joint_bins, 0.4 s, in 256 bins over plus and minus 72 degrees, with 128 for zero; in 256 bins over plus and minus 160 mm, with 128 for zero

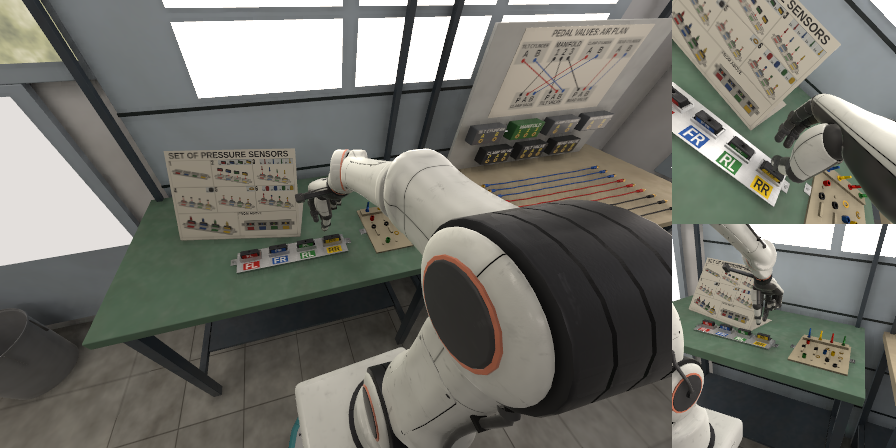R joints 5 -7 124 6 32 -28, 569 8 960, 0 2 -100, 100 9 0, 25, tips 21 43 176, 34 89 178, 9 89 178, -14 57 94, -30 56 84. Torso joints 422. Base. Camera 19 132 1492, 68 -21 -70, -30 -95 0

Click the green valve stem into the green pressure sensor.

132 129 127 131 128 122 46 128 128 128 128 128 128 128 128 128 128 128 128 128 128 128 128 128 128 128
